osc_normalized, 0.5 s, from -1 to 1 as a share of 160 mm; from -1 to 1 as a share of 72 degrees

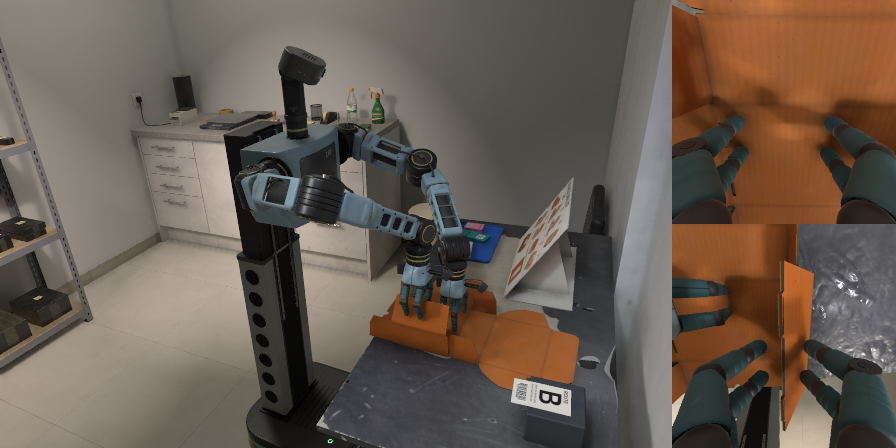R 453 -118 121, 0 -4 -100, 0 -100 4, 36, tips 19 -25 131, 19 27 131, -19 25 131, -19 -25 131. L 509 25 17, 0 0 -100, 0 -100 0, 79, tips 18 48 131, 19 -47 131, -19 -47 131, -19 48 131. Base. Camera 829 -1134 856, -47 78 -41, 87 48 -7

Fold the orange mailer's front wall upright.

[-0.432, -0.187, 0.047, 0.026, -0.248, 0.002, 0.38, 0.000, 0.000, 0.000, 0.000, -0.025, 0.003, 0.000, -0.001, 0.001, 0.000, 0.000, 0.000, -0.001, -0.009, 0.001, 0.000, 0.000, 0.000, -0.44, 0.000, 0.000, 0.000, 0.000, 0.000, 0.000, 0.000, 0.000, 0.000, 0.000, -0.007, 0.003, 0.000, 0.000, 0.000]
